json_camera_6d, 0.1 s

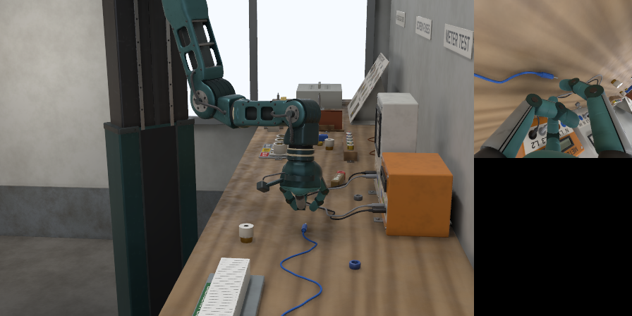R 156 119 1463, 13 71 69, 18 -70 69, 32, tips 0 29 106, 18 11 153, -19 11 152. Base. Camera 1398, -2 -97 -25
{"arm": {"position": [0.156, 0.119, 1.463], "rotation": [-0.975, -0.041, 0.220, 0.185, -0.702, 0.688], "gripper": 0.032, "thumb": [0.000, 0.029, 0.106], "index": [0.018, 0.011, 0.153], "middle": [-0.019, 0.011, 0.152]}, "base": [0.000, 0.000, 0.000]}

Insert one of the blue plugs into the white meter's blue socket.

{"arm": {"position": [0.154, 0.121, 1.462], "rotation": [-0.977, -0.038, 0.209, 0.175, -0.700, 0.692], "gripper": 0.032, "thumb": [0.000, 0.029, 0.106], "index": [0.019, 0.011, 0.153], "middle": [-0.019, 0.011, 0.152]}, "base": [0.000, 0.000, 0.000]}
